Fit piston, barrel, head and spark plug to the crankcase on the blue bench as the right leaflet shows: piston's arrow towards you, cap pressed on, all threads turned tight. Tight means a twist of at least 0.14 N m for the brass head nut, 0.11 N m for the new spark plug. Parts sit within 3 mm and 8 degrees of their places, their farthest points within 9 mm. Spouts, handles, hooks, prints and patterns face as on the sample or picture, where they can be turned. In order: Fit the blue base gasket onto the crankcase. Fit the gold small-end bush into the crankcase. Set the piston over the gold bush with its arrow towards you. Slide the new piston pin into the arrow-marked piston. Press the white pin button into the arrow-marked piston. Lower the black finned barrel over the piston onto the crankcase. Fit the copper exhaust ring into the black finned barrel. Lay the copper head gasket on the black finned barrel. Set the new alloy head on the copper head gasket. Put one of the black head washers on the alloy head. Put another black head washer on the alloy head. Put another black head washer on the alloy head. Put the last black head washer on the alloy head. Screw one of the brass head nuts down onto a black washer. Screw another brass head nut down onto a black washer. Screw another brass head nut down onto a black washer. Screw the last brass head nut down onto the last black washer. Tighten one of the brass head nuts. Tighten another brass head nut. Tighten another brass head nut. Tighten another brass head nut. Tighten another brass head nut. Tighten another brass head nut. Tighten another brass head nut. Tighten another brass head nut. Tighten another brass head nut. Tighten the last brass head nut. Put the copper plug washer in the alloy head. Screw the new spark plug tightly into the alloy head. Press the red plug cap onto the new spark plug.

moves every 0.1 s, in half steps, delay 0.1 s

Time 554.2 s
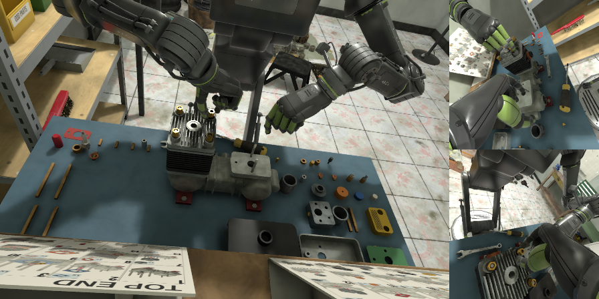C547 R509607375501600501561499580009t515530624i515565626m506543574r490541565l478540558e439565398 L555620380500600501595499531039t515490624i515416625m507457574r490460566l479461560e640598420

R500498502498400502500e576486452
R500498502498434502500l500499501
hold
hold
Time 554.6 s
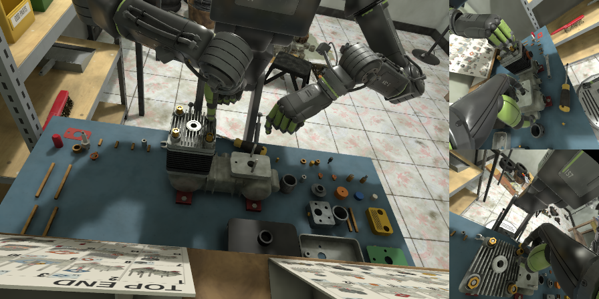C547 R510607375500600500516500599009t515530624i515565626m506543574r490540566l479539560e449563392 L556620380500600501595500531039t515490624i515416625m507457574r490460566l479461560e640598420

R496498503500500500500
hold
Rt500504501i500494500e502492498
hold
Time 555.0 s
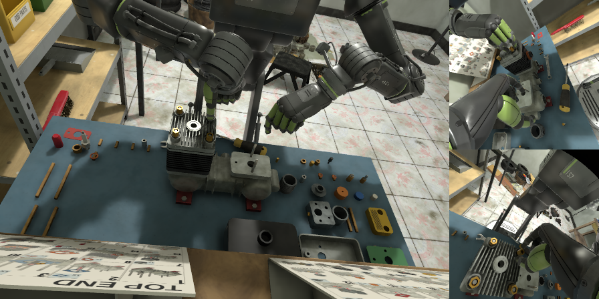C547 R509607376500600500516499599009t515530624i515564626m506543574r490540566l478539560e449563392 L555620380500600501595499531039t515490624i515416625m507457574r490460566l479461560e640598420

Rt500505500i500493500e502490498
Rt500507500i501493500e500482498
Rt500504499i500498499
Rt501507498i502491497l501501499
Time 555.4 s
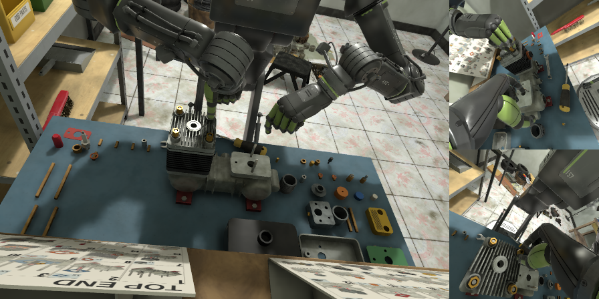C547 R509607376500600500516500599002t515534625i515559627m506543574r490540566l478539560e449560392 L556620380500600501595500531039t515490624i515416625m507457574r490460566l479461560e640598420

Rt502513495i503485494m500500497r500500497l501500497
Rt502518493i503480492l501500497
R498498502498506500500m500500497r500500497
R498498500498540500500m500500497r500500497l501500497
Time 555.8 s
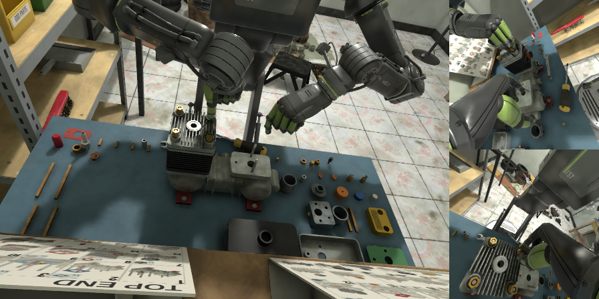C547 R509607376500600500517500599000t515536624i516558626m506544571r490540563l479539557e449560392 L556620380500600501595500531039t515490624i515416625m507457574r490460566l479461560e640598420

R500498500500580500500m500500497e445502531
R498498502500600500500m500500497r500500497l500500498
R498498502500606498500m500500497r500500497l500500498
R498498500500606498500
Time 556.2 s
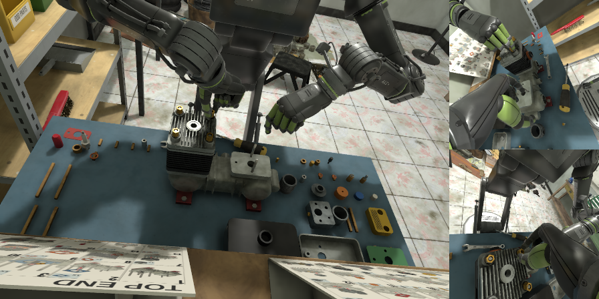C547 R509607376499600500569500572000t514536624i516558626m506544568r491540560l479539554e438560398 L556620380500600501595500531039t515490624i515416625m507457574r490460566l479461560e640598420

R498498500500606500500t503517494m500500497r499501498l500501498
R498498502498602500500
R498498502498596500500
R498498502500588498500m500501498r500501499l500501499
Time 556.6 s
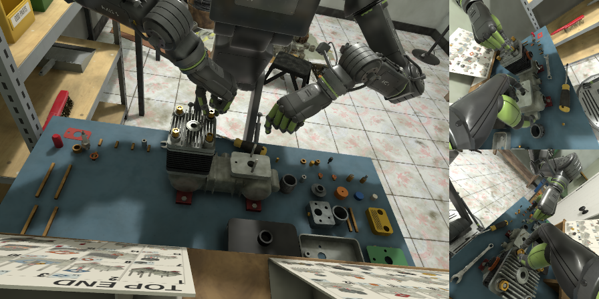C547 R509607376499600500600501495000t514536624i516558626m507544565r490541557l479540552e421559413 L556620380500600501595500531039t515490624i515416625m507457574r490460566l479461560e640598420

R498498502500580498500e479482527
R498498502500576500500
R499498504498578502500r500501499l500501499e500488500
R499498504498580502500
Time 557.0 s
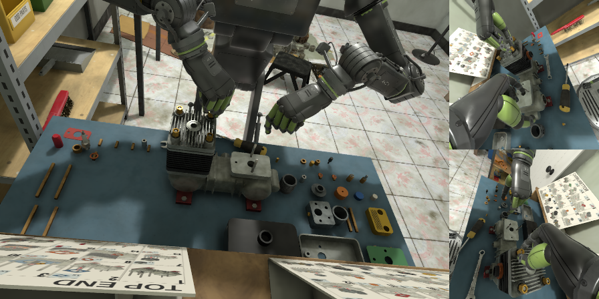C547 R509608375499600500579501439001t514536624i516558626m507545563r490542556l478541551e419556416 L556620380500600501595499531039t515490624i515416625m507457574r490460566l479461560e640598420

R498498502500584500500
R498498502500592500500e540506453
R501498504498598500500
R501498504498602502500
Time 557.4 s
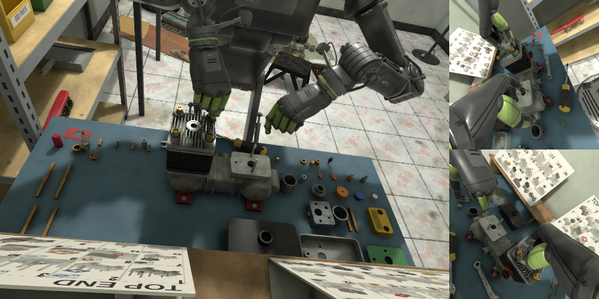C547 R509608375500600500532500405001t515536624i516558626m507545563r490542556l478542551e423557411 L555620380500600501595499531039t515490624i515416625m507457574r490460566l479461560e640598419

R500498502500594502500
R500498502500558502500
hold
hold
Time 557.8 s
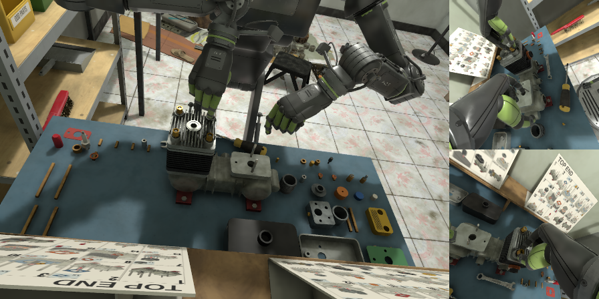C547 R509607375500600500478500402001t514535624i516557626m507545563r490542556l478542551e438561398 L556620380500600501595500531039t515490624i515416625m507457574r490460566l479461560e640598419

R499498504500500500500t504516494i503483493r500501500
Rt502508498i502492498
R500498502500492500500t499500500i500501500r500499500
R500498502500456500500t499498500i500502500r500499500e459488530
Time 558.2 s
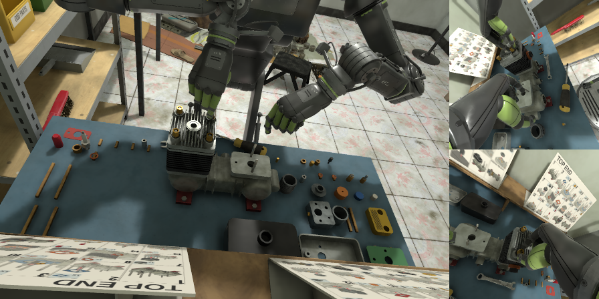C547 R509607375500600500480500402003t515534625i516559626m507545563r490543556l478542551e437561399 L556620380500600501595500531039t515490624i515416625m507457574r490460566l479461560e640598419

R500498502500418500500t499496500i499504500
R498498502500400500500t500494499i499506499m500499503r500499502l500499502
R498500502500398500500m500498504r500499503l501498505e434482568
R498498502500408498500t501498500i500503500m500499507r500499507l500499504e453460552
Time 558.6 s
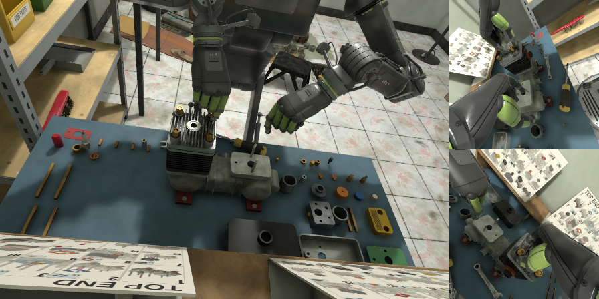C547 R509608376499600500538501407009t514530624i515563625m507544565r490541557l478541552e426558408 L555620381500600501595500531039t515490624i515416625m507457574r490460566l479461560e640598420

R500496502502418498500m500500506r500499506l500499502e474446532 Le500500498
R502496500502424498500i500499500l501498503e489454516
R502496498500428498500m500500502r500500502
R500496500500428498500m500500502r500500502
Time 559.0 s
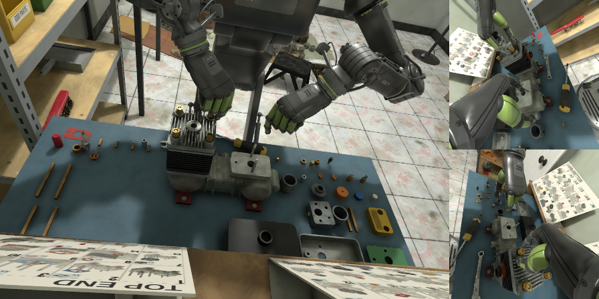C547 R509608376499600501584502446011t515528624i515565626m507544571r490540564l479538556e419549415 L555620380500600501595499531039t515490624i515416625m507457574r490460566l479461560e640598419

R500496502500426498500m500500502l500500501e509500486
R500498502500422498500m499500502
R502498502500418500500l500501501
R503500504500408500500m500500501r500500501
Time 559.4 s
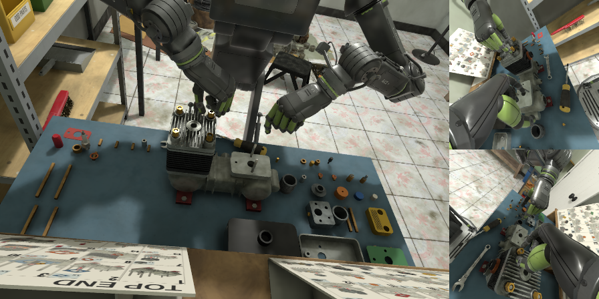C547 R509607376499600501600501509011t515528624i515565625m506543574r490540565l479538558e423551410 L555620380500600501595499531039t515490624i515416625m507457574r490460566l479461560e640598420

R502498502500400500500l500501501e554514442
R502498502500396500500l500500501
R503496504500396500500
R503498504500396500500e577504446
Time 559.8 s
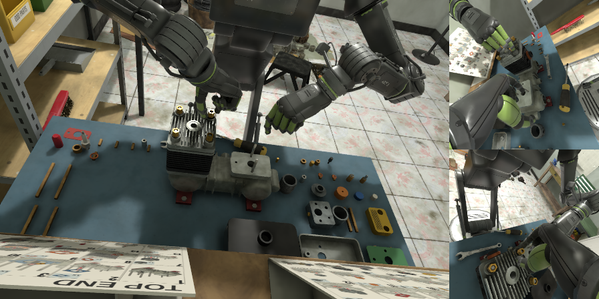C547 R509607376500600501572500569011t515528624i515565625m507543574r490540566l479539559e433553401 L555620380500600501595499531039t515490624i515416625m507457574r490460566l479461560e640598420

R500498502498396500500
R500498502498426500500e555492469
R498498502500470502500
R496498503500494502500
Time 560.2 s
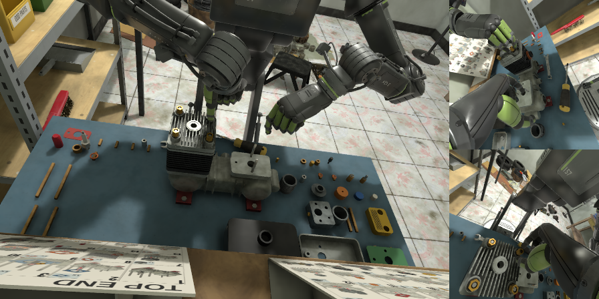C547 R510607376501600501519499598011t515528624i515565625m507543574r490540566l479539559e448553392 L556620380500600501595500531039t515490624i515416625m507457574r490460566l479461560e640598420

hold
hold
hold
Rt500505500i500495500
hold
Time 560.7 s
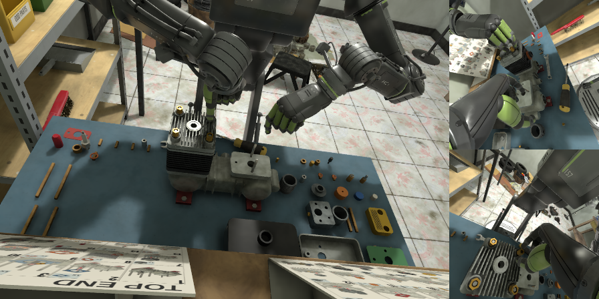C547 R509607376500600501518499598011t515528624i515565625m507543574r490540566l479539559e448553392 L556620380500600501595499531039t515490624i515416625m507457574r490460566l479461560e640598420

Rt500505500i500495500
Rt501504500i501494500
Rt500504500i501494500
Rt501503499i501496499
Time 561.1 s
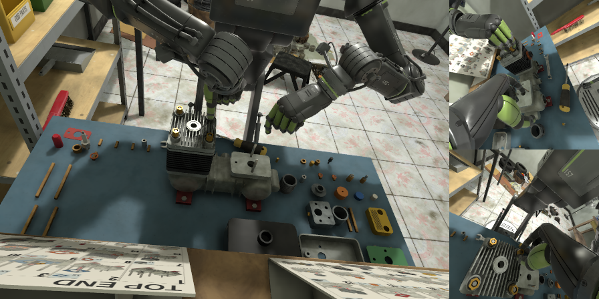C547 R509607376500600501518499598003t515534625i516559626m506543574r490540566l479539559e448553392 L556620380500600501595500531039t515490624i515416625m507457574r490460566l479461560e640598420

Rt501509497i502490496m500500498r500501498l500501498
R498500500498508500500t502516494i503484493m500500497r500500497l501500497
R498500500498544500500t502517494i503483493m500500497l501501497
R498498502500582500500i503482493m500500497r500500497l501501498
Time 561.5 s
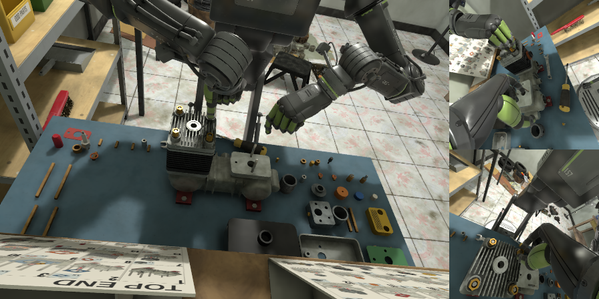C547 R510607376500600500525500597000t515536624i517558626m507543572r491540564l479539557e445553393 L556620380500600501595500531039t515490624i515416625m507457574r490460566l479461560e640598420

R498498502500600498500i502482493m500500497r500500497l500500498e426500547
R498498502500606498500m500500497l500500498
R498498502500606500500t504516494m500500497r499500497l500500498e426490559
R498498500500604500500
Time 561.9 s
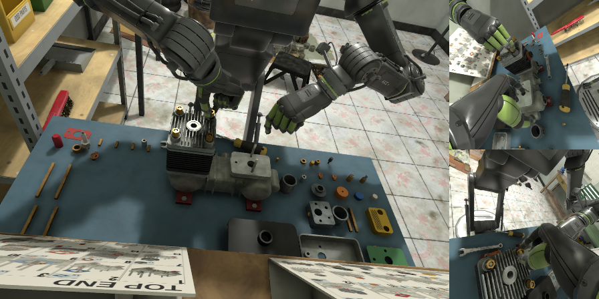C547 R510607376500600500584500554000t513536624i517558626m507544568r491540561l479540554e429552404 L555620380500600501595500531039t515490624i515416625m507457574r490460566l479461560e640598420

R498498500498596498500t505516494m500500497r500501497l500501498e448478555
R498498502498590498500e460464547
R498498502500582500500t505516495m500500497r500501498l500501498
R498498502500574500500
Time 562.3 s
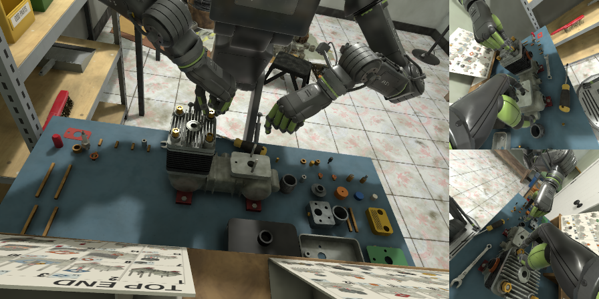C547 R509608376499600500600501494000t514536624i517558626m507544565r490541558l479541552e422548412 L556620381500600501595499531039t515490624i515416625m507457574r490460566l479461560e640598420

R499500504500568500500
R499500504500568500500m500501499r500501499e497506505
R499500504500570500500
R501500504500572500500
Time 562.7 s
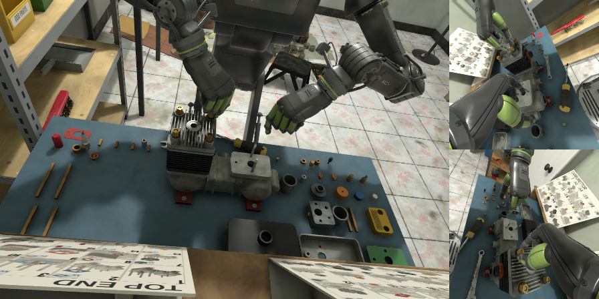C547 R509608375499600501579501438000t515536624i517558626m507544563r490542557l478541551e419546415 L556620380500600501595499531039t515490624i515416625m507457574r490460566l479461560e640598420

R501500504498578500500t505516494r499501499l500501500
R501500504498588502500
R501500504500596502500e564502432
R501500504500600500500
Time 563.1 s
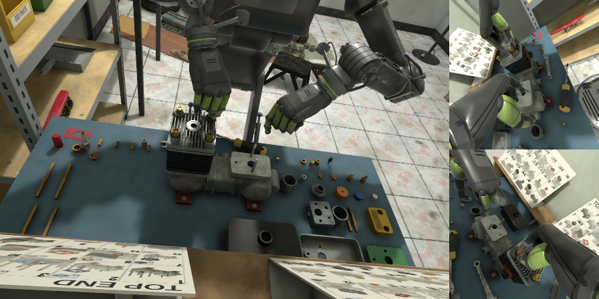C547 R509608375500600500528500404000t515536624i517558626m507545563r490543556l478542551e428548406 L555620380500600501595499531039t515490624i515416625m507457574r490460566l479461560e640598420

R501498504498588502500
R503498504498548502500
R503498504500514502500
hold
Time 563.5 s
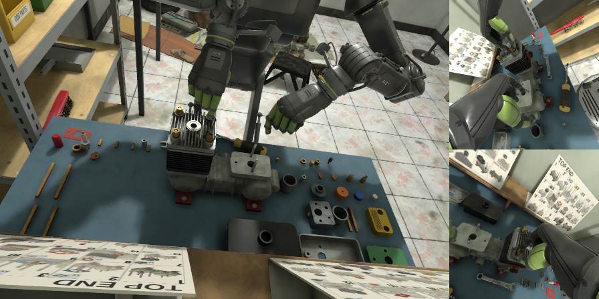C547 R509608375500600499479499402001t515535624i517558626m507545563r489543556l478542551e438549398 L556620380500600501595499531039t515490624i515416625m507457574r490460566l479461560e640598420

R500498502
Rt503510497i501489496
Rt500502500i500498500
R500498502500484500500t500498500i500502500
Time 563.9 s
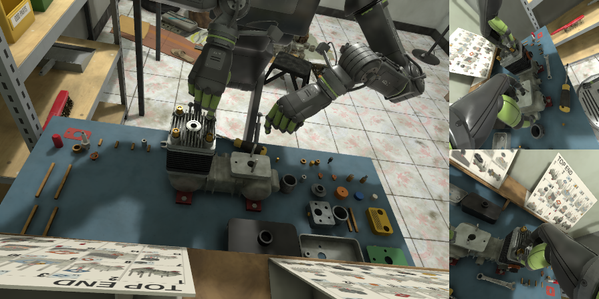C547 R509608375500600500479500402001t515535624i517558626m507545563r489543556l478542551e438549398 L555620380500600501595499531039t515490624i515416625m507457574r490460566l479461560e640598420

R500500502500444500500t500497500i500503500e450490538
R500500502500410500500t500495499i499506499m500500502r500499501l500499501
R498498502500398500500t500495500r501497503l500500503
R496498503500402500500t500497500m500499507r500498506l500499504e441484565
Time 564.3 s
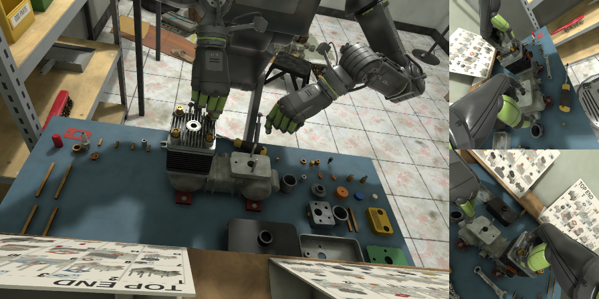C547 R509608375499600500526501403008t515531624i516563625m507545564r490542557l478542551e429548405 L556620380500600501595500531039t515490624i515416625m507457574r490460566l479461560e640598420

R498498502500412498500i499501500m500499504r500499504l501498506
R502496502500422498500m500498505r500500503
R502496500500428498500m500499504r500500502l500500502
R500498498500430498500r500500502l500500502
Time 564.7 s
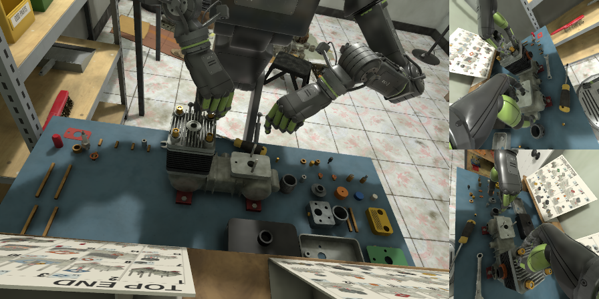C547 R509608376499600500583501444010t515529624i515565625m507542571r490540562l478540558e420545415 L555620380500600501595499531039t515490624i515416625m507457574r490460566l479461560e640598419

R500498500500430500500r500500502e508494490
R500498502500430500500m500501502r500500502
R502496502500426500500r500500502l501499501
R503498504500420500500e528524464
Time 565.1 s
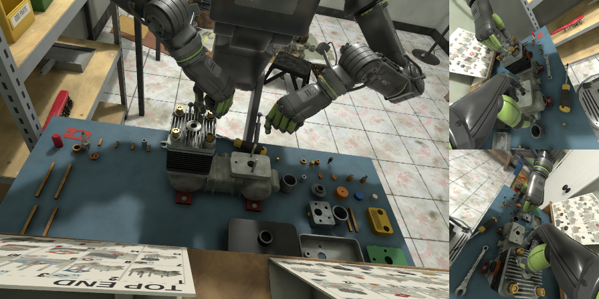C547 R509608375499600500600501494011t515528624i515565625m507543573r490540565l478539559e422546412 L555620380500600501595499531039t515490624i515416625m507457574r490460566l479461560e640598419

R503498504500410500500m499501501
R503498504500402500500e554518444 Le500498498
R503500504500396500500
R501498504500394500500e576506440
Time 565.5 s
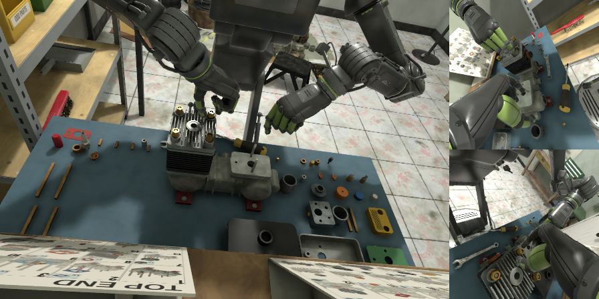C547 R509607376500600500579500562011t515528624i515565625m506544574r490540566l479539560e433551401 L555620380500600501595499531039t515490624i515416625m507457574r490460566l479461560e640598420

R501498504500394500500
R500498502500394500500
R500498502500422500500e559496468
R500498502500464502500
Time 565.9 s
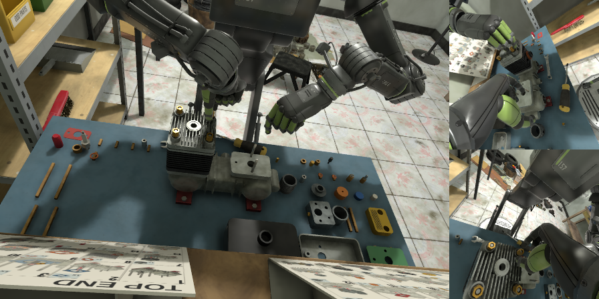C547 R510607376501600501523499597011t515528624i515565625m506544574r490540566l479539560e446551393 L556620380500600501595499531039t515490624i515416625m507457574r490460566l479461560e640598419

R498498500498492502500
R496500503
hold
Rt500504500i500496500
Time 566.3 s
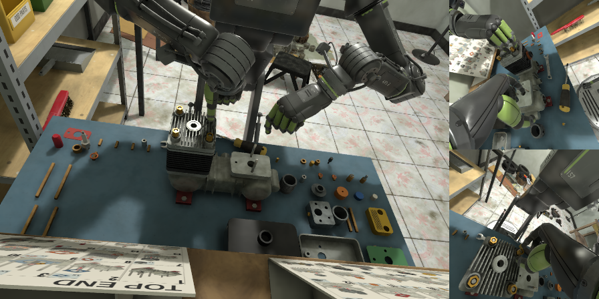C547 R509607376500600501515499599011t515528624i515565625m506544574r490540566l479539560e449550391 L555620380500600501595499531039t515490624i515416625m507457574r490460566l479461560e640598420

hold
Rt500504500i500495500
Rt500504500i500495500
Ri501495500
